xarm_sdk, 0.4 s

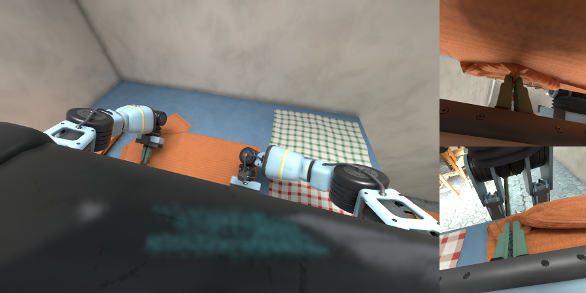R 232 -22 833, -88 2 -47, 2 100 0, 4. L 335 437 838, -87 2 -50, -2 -100 -1, 6. Base. Head 14 54. Camera 93 18 1425, 56 14 -81, 25 -97 0
right.set_servo_cartesian([231.6, -21.6, 832.7, -180.0, -61.9, 178.6])
right.set_gripper_position(27)
left.set_servo_cartesian([334.9, 436.6, 837.6, -179.0, 59.9, -0.1])
left.set_gripper_position(43)
base.move(0.0, 0.0, 0.0)
head.move(14.3, 54.5)

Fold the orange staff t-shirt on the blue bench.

right.set_servo_cartesian([244.0, -24.1, 829.8, -181.0, -62.0, 180.0])
right.set_gripper_position(6)
left.set_servo_cartesian([348.6, 437.3, 832.7, -178.9, 59.9, -0.1])
left.set_gripper_position(54)
base.move(-0.1, 0.0, 0.0)
head.move(14.3, 54.3)
